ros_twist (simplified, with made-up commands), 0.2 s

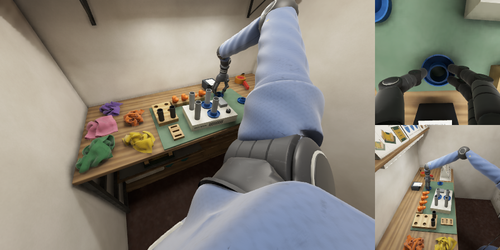R 611 -998 49, 0 0 -100, 47 88 0, 48, tips 0 -36 177, 15 33 179, -15 35 178. Base. Head -46 44. Camera 112 -70 629, 50 -51 -70, -72 -70 0

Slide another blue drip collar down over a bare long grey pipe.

twist: {linear: {x: 0.001, y: 0.002, z: -0.003}, angular: {x: 0.00, y: 0.00, z: 0.00}}
gripper: {position: 0.038}
thumb: {thumb_x: 0.000, thumb_y: 0.016, thumb_z: 0.000}
index: {index_x: 0.000, index_y: -0.014, index_z: 0.000}
middle: {middle_x: 0.000, middle_y: -0.011, middle_z: 0.000}
cmd_vel: {linear: {x: 0.000, y: 0.000}, angular: {z: 0.00}}
head: {pan: 0.00, tilt: 0.00}
